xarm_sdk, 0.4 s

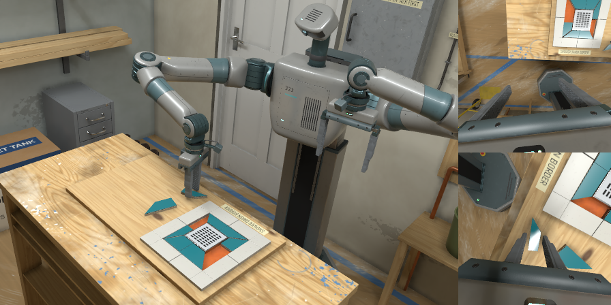R 511 -203 39, 0 0 -100, 99 13 0, 42. L 444 274 328, 0 0 -100, 0 -100 0, 128. Camera 1594 582 974, -74 -44 -50, -55 83 8
right.set_servo_cartesian([511.3, -202.5, 39.2, -180.0, 0.2, 97.8])
right.set_gripper_position(281)
left.set_servo_cartesian([444.0, 274.0, 328.1, -180.0, 0.1, 0.0])
left.set_gripper_position(850)

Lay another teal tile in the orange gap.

right.set_servo_cartesian([511.0, -202.7, 38.0, -180.0, 0.1, 97.8])
right.set_gripper_position(141)
left.set_servo_cartesian([444.0, 274.1, 328.0, -180.0, 0.1, 0.0])
